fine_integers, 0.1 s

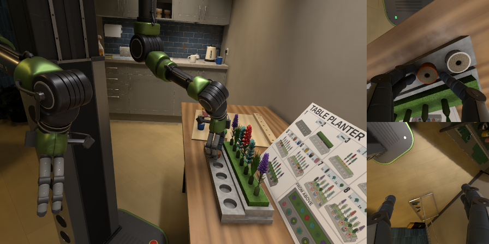R 137 -267 119, 7 -35 -93, 89 -40 22, 126, tips 0 -75 146, 12 74 147, -12 74 147. L 385 205 55, 7 -4 -100, 7 100 -3, 46, tips 0 32 145, 12 -31 146, -12 -31 147. Base. Camera 542 -451 453, -38 83 -40, 89 44 6
13696,-26685,11870,23734,14730,-1822,12610,0,-7487,14558,1152,7367,14672,-1151,7367,14672,38509,20453,5524,1108,30690,-574,4612,0,3186,14497,1151,-3138,14620,-1151,-3135,14670,0,0,0

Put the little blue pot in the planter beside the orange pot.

13710,-26680,11868,23734,14732,-1830,12610,0,-7483,14560,1151,7360,14675,-1151,7360,14675,38453,20402,6297,1109,30692,-573,4681,0,3269,14493,1152,-3151,14613,-1151,-3189,14591,11,-7,-1
